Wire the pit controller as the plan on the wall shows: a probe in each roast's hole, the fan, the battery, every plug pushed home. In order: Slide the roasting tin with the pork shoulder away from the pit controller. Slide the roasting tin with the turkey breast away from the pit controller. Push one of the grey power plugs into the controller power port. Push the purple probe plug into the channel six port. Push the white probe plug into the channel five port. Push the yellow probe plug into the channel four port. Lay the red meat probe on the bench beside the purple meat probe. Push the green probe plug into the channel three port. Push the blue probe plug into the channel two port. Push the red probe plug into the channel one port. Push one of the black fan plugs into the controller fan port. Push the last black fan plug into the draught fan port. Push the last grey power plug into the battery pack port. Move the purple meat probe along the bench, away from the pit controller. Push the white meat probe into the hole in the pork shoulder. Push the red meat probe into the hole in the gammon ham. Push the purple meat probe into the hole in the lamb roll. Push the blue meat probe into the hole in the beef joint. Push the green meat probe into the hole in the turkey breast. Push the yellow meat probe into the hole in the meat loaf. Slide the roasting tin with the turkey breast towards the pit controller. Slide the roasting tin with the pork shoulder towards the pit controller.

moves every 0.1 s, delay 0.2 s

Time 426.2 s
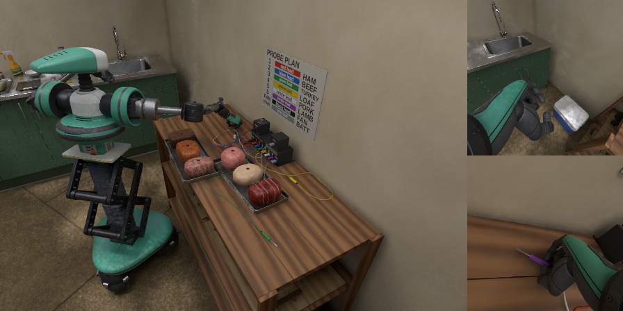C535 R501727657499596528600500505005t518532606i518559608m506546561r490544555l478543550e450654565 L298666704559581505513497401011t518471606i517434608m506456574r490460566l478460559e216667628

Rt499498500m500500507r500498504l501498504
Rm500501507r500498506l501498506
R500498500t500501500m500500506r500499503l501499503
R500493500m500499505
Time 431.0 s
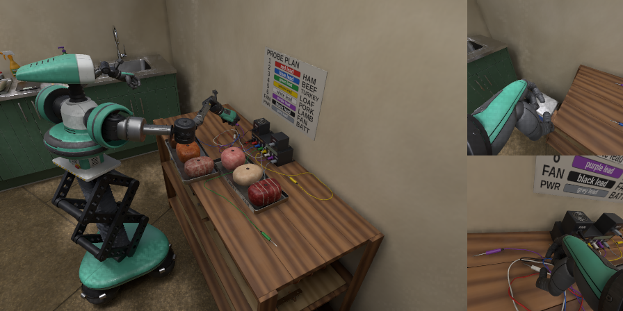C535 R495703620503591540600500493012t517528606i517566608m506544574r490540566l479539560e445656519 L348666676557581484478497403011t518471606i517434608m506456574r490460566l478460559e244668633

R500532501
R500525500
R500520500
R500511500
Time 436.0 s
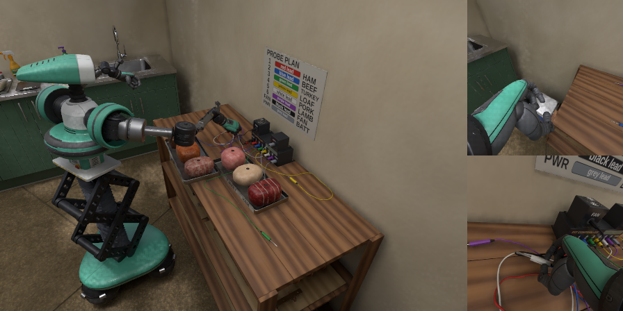C535 R499714620507594534600494495000t518536606i519557608m507544564r490541557l479541552e444660523 L348666676557581484478497403011t518471606i517434608m506456574r490460566l478460559e244668633

R495466499483492493500r500502499
R495466499483492493500
R495468498482492493500
R494467498482492494500
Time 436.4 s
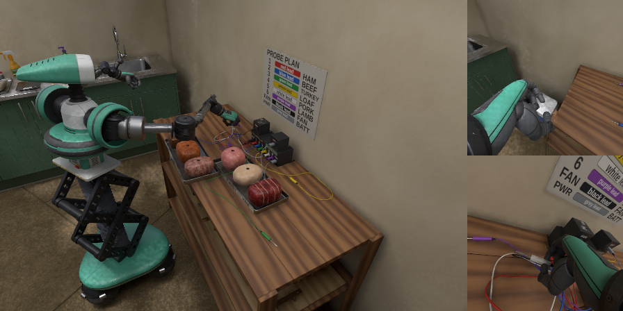C535 R497701619514598513599485509000t518536606i519557608m507545563r490543556l478542551e445653526 L348666676557581484478497403011t518471606i517434608m506456574r490460566l478460559e244667633

R493468497482492494500
R489472494483492493500
R484481489483492493500
R481490486484493494500
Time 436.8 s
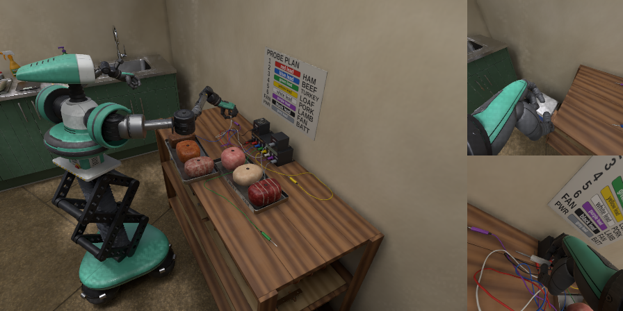C535 R494688616523597491595480524000t518536606i519557608m507545563r490543556l478542551e444648530 L348667676557581484478497403011t518471606i517434608m506456574r490460566l478460559e244668633

R483496487487495495500e501493495
R488500490491497497500
hold
hold
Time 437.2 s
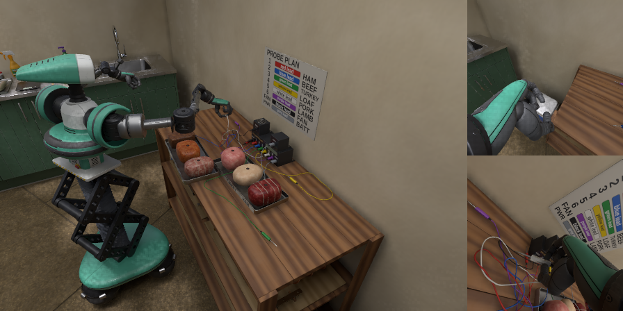C535 R488685611531592475591479535000t518536606i519557608m507545563r490543556l478542551e445646528 L348666676557581484478497403011t518471606i517434608m506456574r490460566l478460559e244667633

hold
hold
R499499500
hold
B498504496
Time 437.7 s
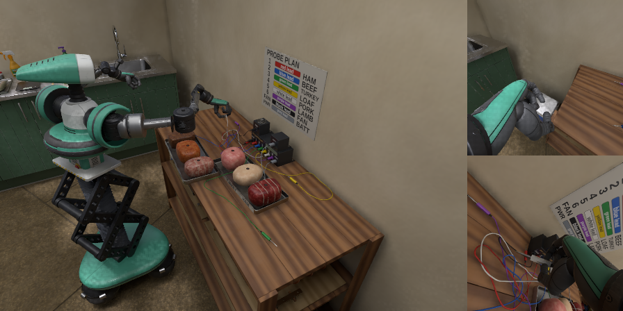C535 R488686610531592474591479536000t518536606i519557608m507545563r490543556l478542551e445646528 L348666676557581484478497403011t518471606i517434608m506456574r490460566l478460559e244667633

B496511489
B493521480
B491530473
B489538466
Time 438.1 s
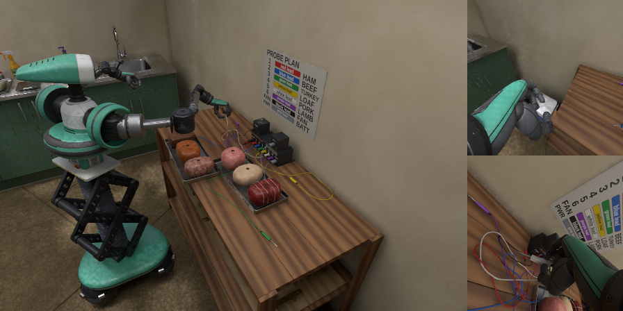C535 R487686607530592474592480534000t518536606i519557608m507545563r490543556l478542551e440646525 L349666676556581483476497403011t518471606i517434608m506456574r490460566l478460559e243667636

B488544460
B487548455
B486551453
B485552453
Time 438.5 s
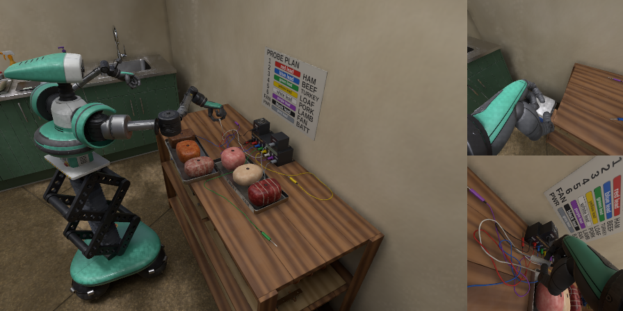C535 R477685596528592471595479524000t518536606i519557608m507545563r490543556l478542551e422646518 L346666677555581478466497406011t518471606i517434608m506456574r490460566l478460559e238667649

B485551454
B486548456
B488543460
B490537466
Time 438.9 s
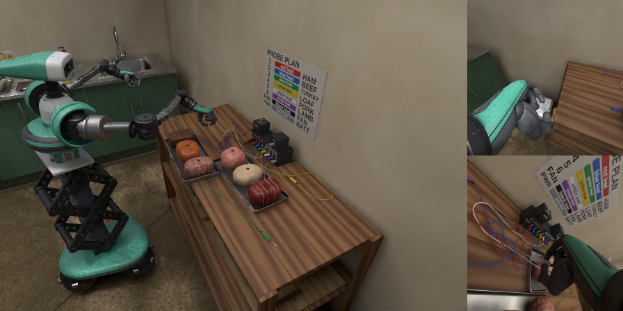C535 R463685581524592468597479512000t518536606i519557608m507545563r490543556l478542551e398646511 L344666679551581471454497411011t518471606i517434608m506456574r490460566l478460559e233667665

B492529474
B494520482
B496510490
hold
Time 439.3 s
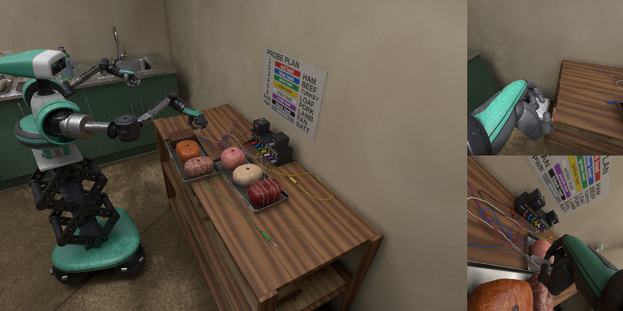C535 R453685573521592466598479503000t518536606i519557608m507545563r490543556l478542551e384646509 L343667682549581466447497416011t518471606i517434608m506456574r490460566l478460559e231667676

hold
hold
hold
hold
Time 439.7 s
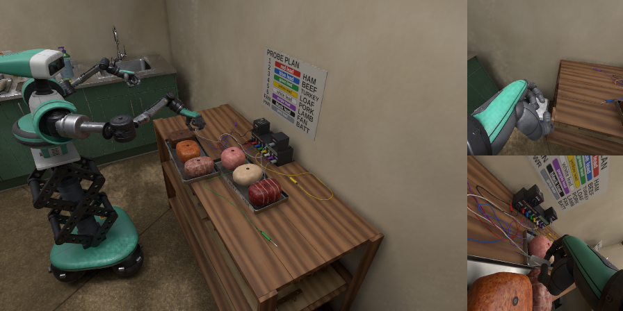C535 R452686571520592465598479502000t518536606i519557608m507545563r490543556l478542551e383646508 L344666681548581466446497416011t518471606i517434608m506456574r490460566l478460559e231667676

R499499500
hold
hold
hold
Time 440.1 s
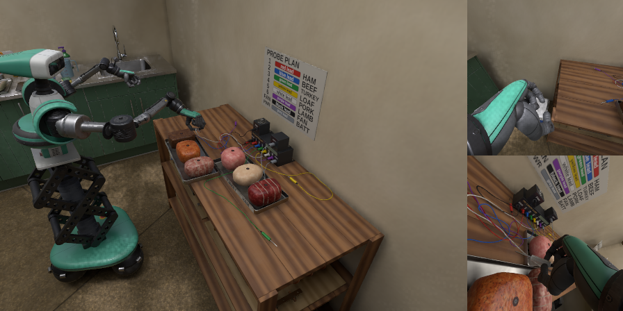C535 R452685572520592465598479502000t518536606i519557608m507545563r490543556l478542551e383646509 L343666681548581466446497416011t518471606i517434608m506456574r490460566l478460559e231667676

hold
R497497500495498500500
R495496499490496499500
R493494499486494499500
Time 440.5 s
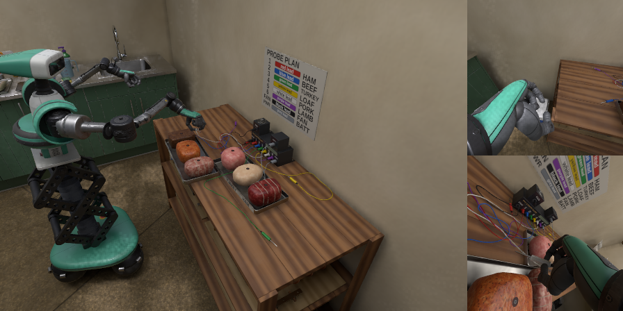C535 R452686571520591465598479502000t518536606i519557608m507545563r490543556l478542551e383646509 L344666681548581466446497416011t518471606i517434608m506456574r490460566l478460559e231667676

R491494498483493499500
R490493498481492499500
R490494498481492499500
R491493498481493499500
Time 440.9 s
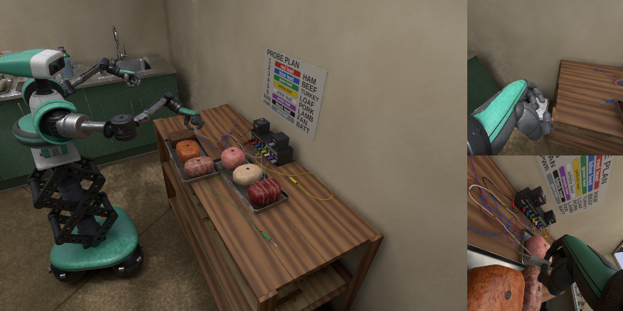C535 R449683570525582449597480515000t518536606i519557608m507545563r490543556l478542551e383644510 L344666681548581466446497416011t518471606i517434608m506456574r490460566l478460559e231667676

R490493498481493500500
R490494497481492500500
R489495497481492499500
R489496496481493499500e500494502
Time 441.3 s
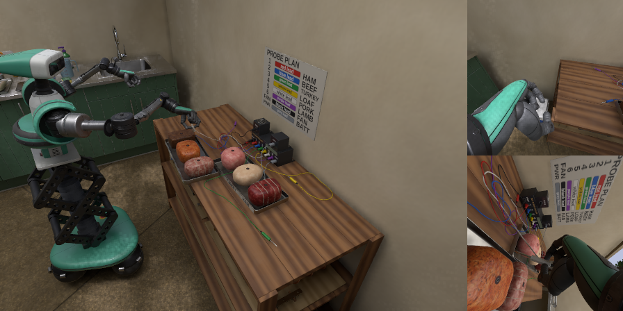C535 R446680569532566432594485530000t518536606i519557608m507545563r490543556l478542551e383643512 L344666681548581466446497416011t518471606i517434608m506456574r490460566l478460559e231667676

R488497496482493499500e500494501
R486503494484494500500e499496496
R485510493488495500500
R489517495
